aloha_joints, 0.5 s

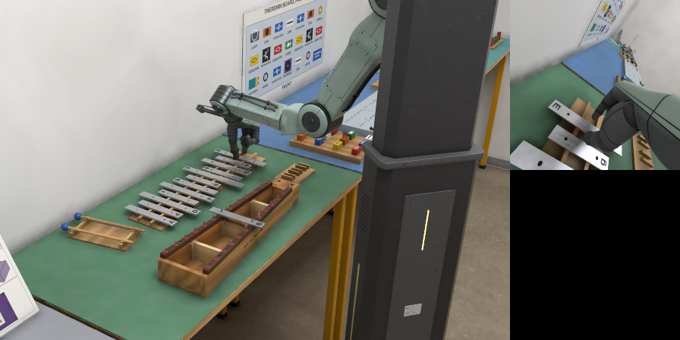R joints -37 22 69 -38 -87 85, 606 231 43, 2 -2 -100, 67 -75 3, 15, tips 19 32 149, 20 80 150, 8 52 90, -14 49 79. Torso joints 729. Base. Camera -1387 787 994, 86 -26 -44, -28 -96 3
[-0.637, 0.382, 1.206, -0.672, -1.524, 1.490, 0.13, 0.019, 0.032, 0.149, 0.020, 0.080, 0.150, 0.008, 0.052, 0.090, -0.014, 0.049, 0.079, 0.729, 0.000, 0.000, 0.000]

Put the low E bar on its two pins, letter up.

[-0.629, 0.389, 1.157, -0.673, -1.486, 1.510, 0.13, 0.019, 0.032, 0.149, 0.020, 0.079, 0.150, 0.008, 0.052, 0.090, -0.014, 0.049, 0.079, 0.729, 0.000, 0.000, 0.000]
